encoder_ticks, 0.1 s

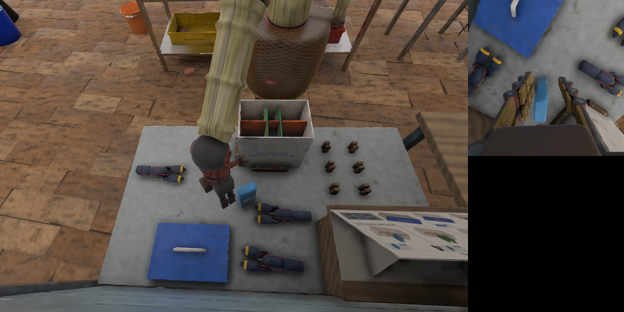R joints 2 49 26 59 0 46 34, 763 -28 159, 0 1 -100, -60 -80 -1, 48. Torso joints 356. Base. Camera 951 100 821, -44 -18 -88, -32 95 -4
2075,2602,2340,2718,2053,2573,2440,48,356,0,0,2048

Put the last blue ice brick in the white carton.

2048,2530,2364,2783,2052,2557,2507,48,356,0,0,2048
